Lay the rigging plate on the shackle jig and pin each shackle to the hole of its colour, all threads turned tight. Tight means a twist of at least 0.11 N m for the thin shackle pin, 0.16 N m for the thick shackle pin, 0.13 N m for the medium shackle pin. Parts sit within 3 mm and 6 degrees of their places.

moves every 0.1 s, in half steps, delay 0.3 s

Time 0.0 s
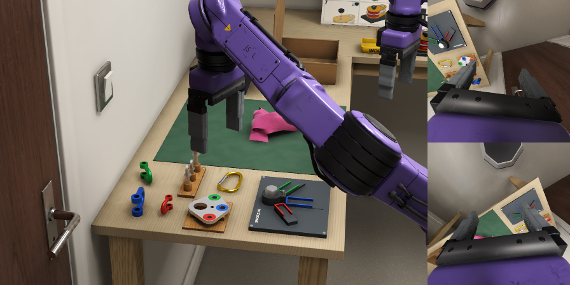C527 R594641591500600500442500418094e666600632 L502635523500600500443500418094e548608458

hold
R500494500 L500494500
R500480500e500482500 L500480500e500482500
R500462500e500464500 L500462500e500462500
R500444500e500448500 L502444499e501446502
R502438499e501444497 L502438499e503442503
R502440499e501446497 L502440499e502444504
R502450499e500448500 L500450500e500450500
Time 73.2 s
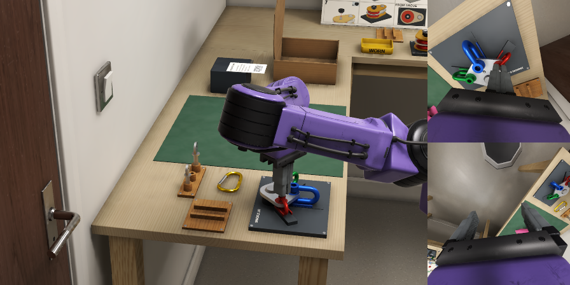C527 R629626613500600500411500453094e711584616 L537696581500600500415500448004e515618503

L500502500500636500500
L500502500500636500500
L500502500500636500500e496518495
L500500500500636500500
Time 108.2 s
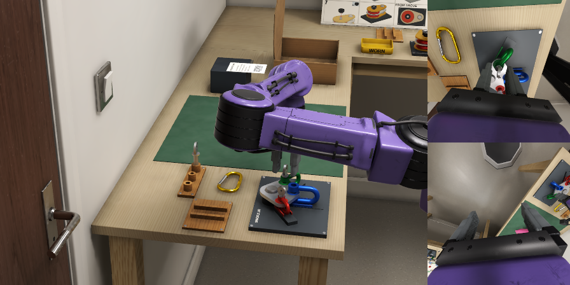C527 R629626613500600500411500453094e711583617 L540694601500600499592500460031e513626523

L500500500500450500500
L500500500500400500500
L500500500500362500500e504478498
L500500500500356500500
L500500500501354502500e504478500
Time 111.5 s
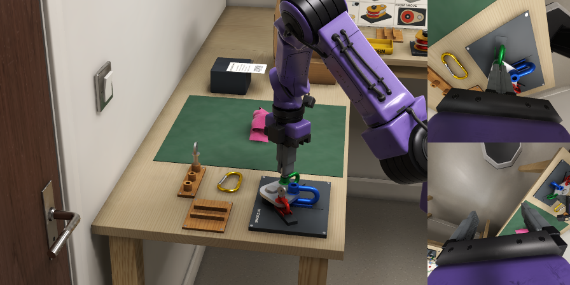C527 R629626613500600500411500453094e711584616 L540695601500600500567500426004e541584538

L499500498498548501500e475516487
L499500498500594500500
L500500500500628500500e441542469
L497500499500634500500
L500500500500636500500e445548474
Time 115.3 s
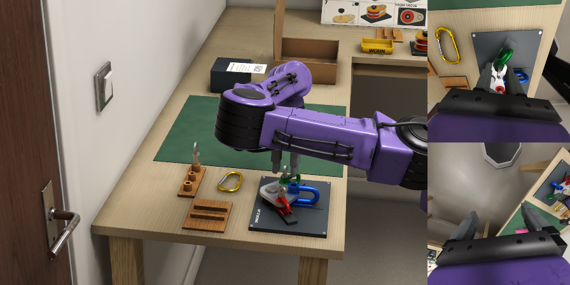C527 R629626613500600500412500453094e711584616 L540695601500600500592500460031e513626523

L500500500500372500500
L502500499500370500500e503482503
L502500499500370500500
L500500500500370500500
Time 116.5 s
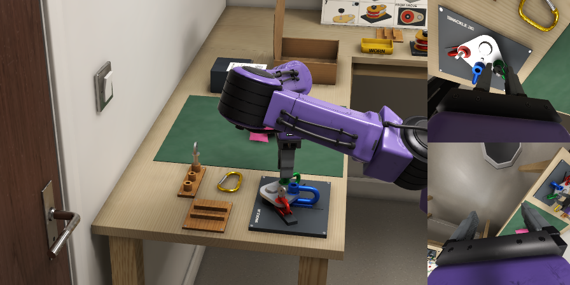C527 R629626613500600500412500453094e711584616 L540695601500600500486500599031e515616524

L502500499500458500469
L499500498
hold
hold
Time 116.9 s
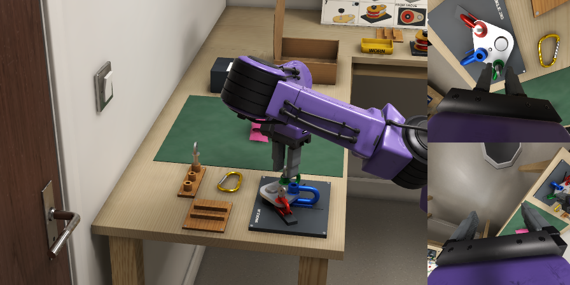C527 R629626613500600500411500453094e711584616 L540695601500600500429500570031e517612525

hold
hold
L500500500500538500500
L500500500500576500500
L500500500500604500500e491524495
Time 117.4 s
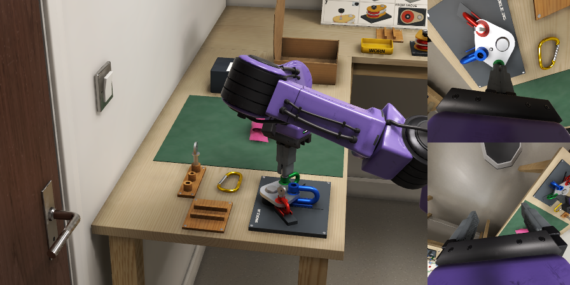C527 R629626613500600500411500453094e711584616 L540695601500600500427500569004e517612525

L500500500500610500500
L500500500500610500500
L500500500500610500500e492522492
L500500500500610500500
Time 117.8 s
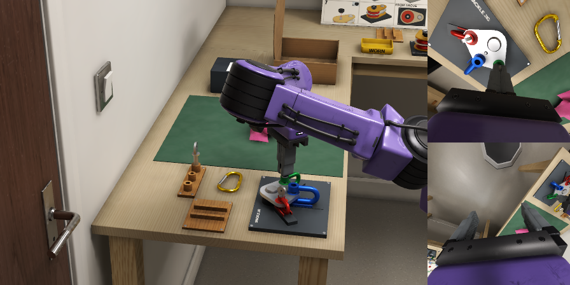C527 R629626613500600500412500453094e711584616 L540695601500600500472500596004e516615524

L500500500500606500500
L498500501500586500500
L498500501502564499500
L498500501502548499500e496514495
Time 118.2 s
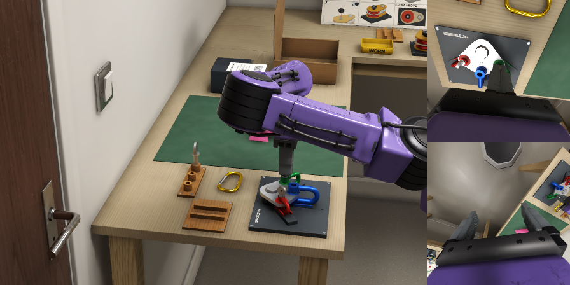C527 R629626613500600500412500453094e711584616 L540695600500600499538501593004e515619524

L498500501501542502500
L498500501501542502500
L498500501501540502500
L499500503501532502500
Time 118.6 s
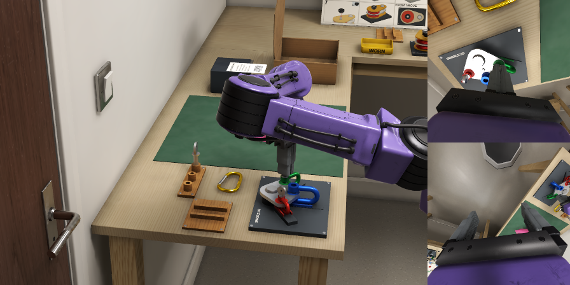C527 R629626613500600500412500453094e711584616 L540695600501600499565500576004e514620523

L500500500500496500500
hold
hold
hold
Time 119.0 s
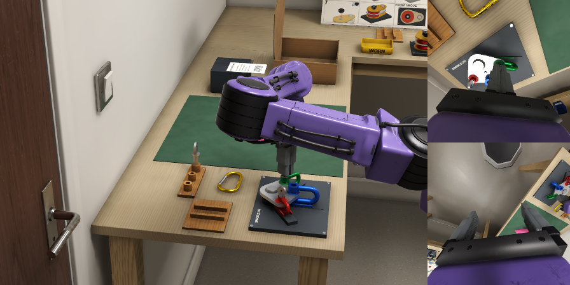C527 R629626613500600500412500453094e711584616 L540695600500600499580500560004e514622523

hold
L500500500500488500500
L500500500500480500500
L500500500500482500500
L500500500500490500527
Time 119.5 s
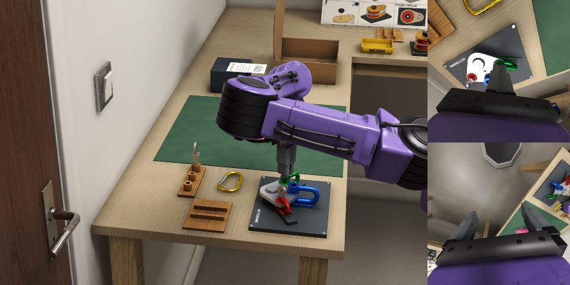C527 R629626613500600500411500453094e711584616 L540695600501600499575500566004e514621523

hold
hold
hold
hold
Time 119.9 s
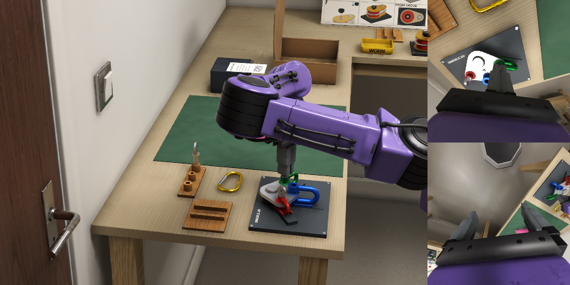C527 R629626613500600500411500453094e711584616 L540695600501600499568500573027e514620523

hold
L500476500
L498450501500498500500
L488430507500484500500
L474432516500468500500e505476498
L457450526500446500500e506480504
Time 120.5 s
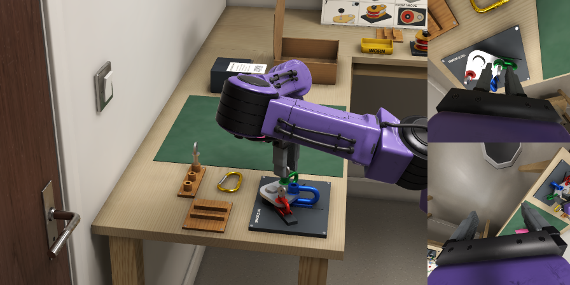C527 R628626613500600500412500453094e711584616 L540692600501600499568500573031e514619523

L440470533500430500500e506486515
L425486539498412501500e510482524
L417490545498402501500e511484530
L414490548501396502500e514484537
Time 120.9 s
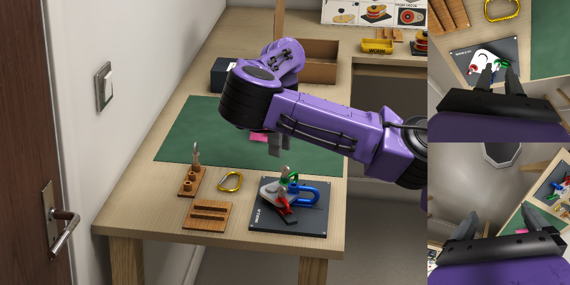C527 R629626613500600500411500453094e711584616 L535682603501600500550500586031e515616522

L414488548501394502500e516484541
L413488547501394502500e518486547
L412488547501394502500e521488552
L412490549501394502500e524494559
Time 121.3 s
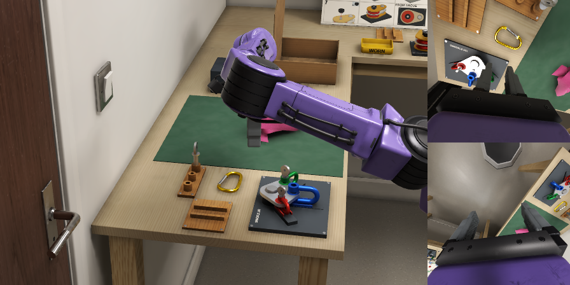C527 R629626613500600500411500453094e711584616 L521680611501600500493500600031e517613527

L412490549501394502500e528500564
L417490545501400502500e529508570
L424492542501408502500e530518570
L438504534501424502500e526524560
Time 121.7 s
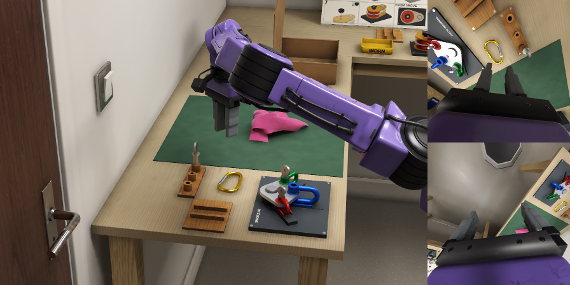C527 R629626613500600500411500453094e711584616 L505678619501600500434501575031e521611537

L453520527499442503500e523534553
L470536517501464502500
L484544509
L495534502
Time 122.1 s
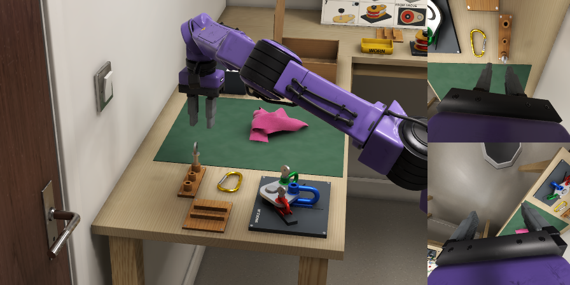C527 R629626613500600500412500453094e711584616 L492677626501600500404501530031e526614549

hold
L501504497500500500500
hold
hold
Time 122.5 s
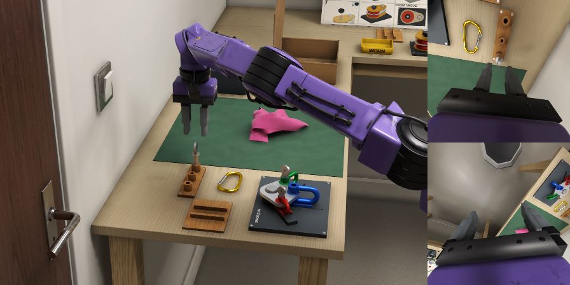C527 R628626613500600500412500453094e711584616 L489684628500600500402500519031e527619553

hold
hold
L500500500
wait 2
L500522500
L500544500
L500558500
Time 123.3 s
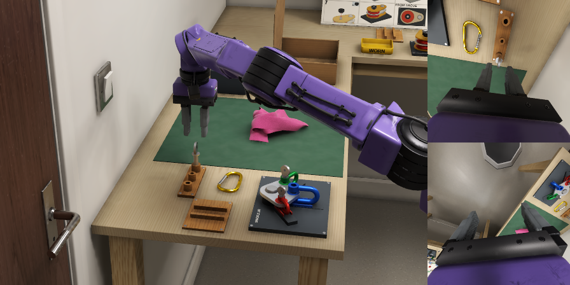C527 R629626613500600500411500453094e711584616 L490684628500600500402500518031e527619553

L498554501
L500536500
hold
hold
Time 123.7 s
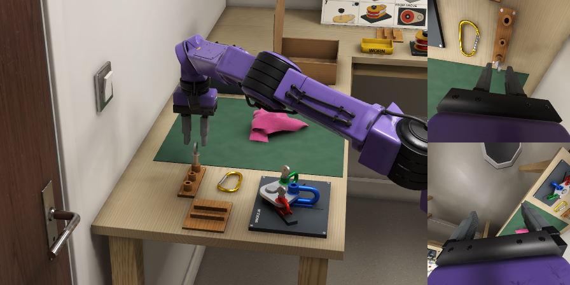C527 R628626613500600500412500453094e711584616 L489692628500600500402500518031e527622554

hold
hold
L500500500500500500469
hold
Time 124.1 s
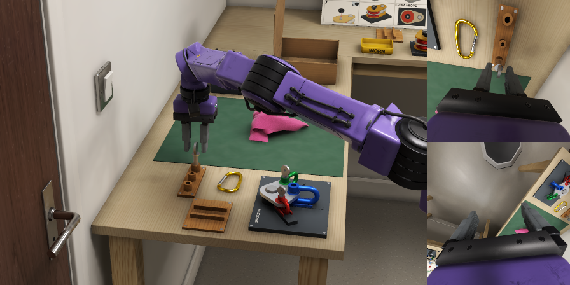C527 R629626613500600500412500453094e711584616 L490694628500600500402500519031e527623554

hold
hold
hold
hold
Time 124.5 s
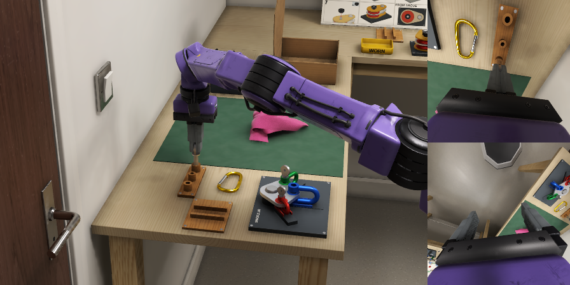C527 R629626613500600500411500453094e711584616 L490694628500600500402500519004e527623554

L500474500
L502450499500498500500
L514430492500492500500
L528432479498484501500
L550446461497470499500e486436443
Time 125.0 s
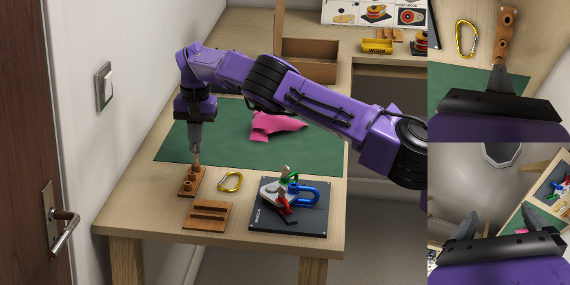C527 R628626613500600500412500453094e711584616 L489693628500600500402500518004e527622554

L570462445497458497500e484434428
L592472431497446497500e485432417
L607474420494438496500e495430415
L616474416494434496500e504432415
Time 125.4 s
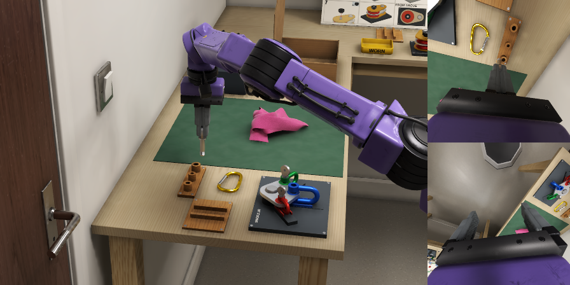C527 R629626613500600500412500453094e711584616 L497681623500600500400500503004e525610545

L619474413495432493500
L617474414495432493500
L615476415495432493500
L605478421495436493500e526450434
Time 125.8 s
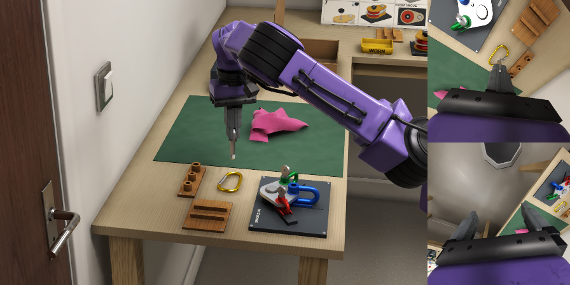C527 R628626613500600500411500453094e711584616 L514677611501600498405501470004e524601533

L594484431496444495500e525460443
L574500446498456495500
L555520461498468496500
L532534477499482498500
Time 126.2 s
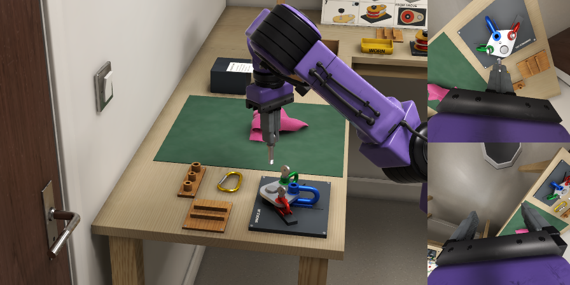C527 R629626613500600500412500453094e711584616 L533673596505600498424503435004e529590520

L514538492
L504528498
L502514499499498498500
hold
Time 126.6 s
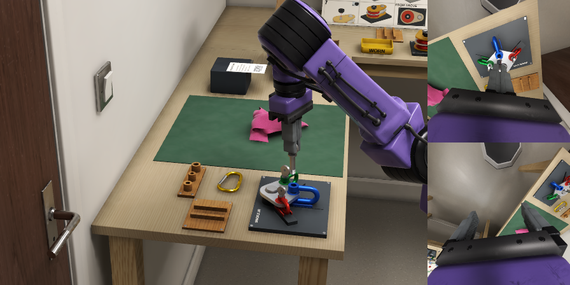C527 R629626613500600500411500453094e711584616 L543677590507600499437503422004e531587515

hold
L500500500
hold
hold
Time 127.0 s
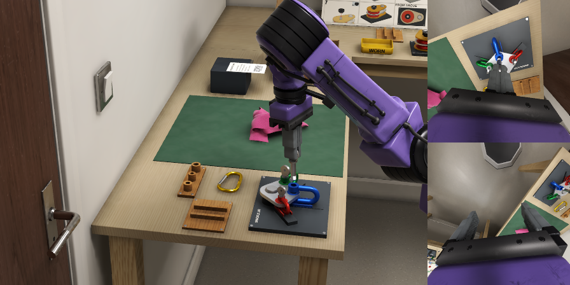C527 R629626613500600500412500453094e711584616 L543679590508600498438504422004e531587516

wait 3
L500504500
L500508500
L502512499
L502514499
